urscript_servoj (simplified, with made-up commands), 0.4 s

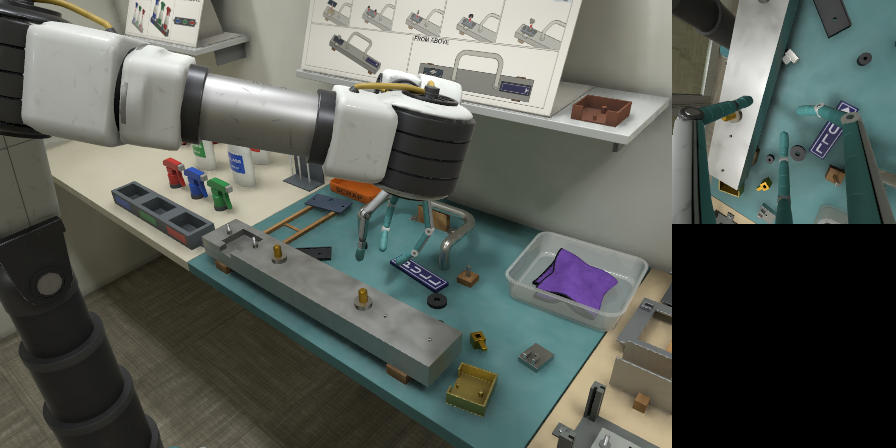R joints 67 49 -81 94 93 -89 58, 503 -259 100, -31 15 -94, 91 -24 -34, 65, tips 0 -60 200, 24 15 200, -24 14 200. Torso joints 452. Base. Camera -146 -763 672, 61 59 -52, 66 -75 -8
servoj([1.1615, 0.8615, -1.4106, 1.6353, 1.6193, -1.5567, 1.0201])
rq_move(161)
set_thumb([0.000, -0.060, 0.200])
set_index([0.024, 0.015, 0.200])
set_middle([-0.024, 0.014, 0.200])
set_torso([0.452])
set_base([0.000, 0.000, 0.0000])

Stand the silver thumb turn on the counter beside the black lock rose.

servoj([1.1282, 0.6644, -1.3844, 1.4318, 1.8542, -1.6121, 1.2666])
rq_move(178)
set_thumb([0.000, -0.040, 0.200])
set_index([0.024, 0.014, 0.200])
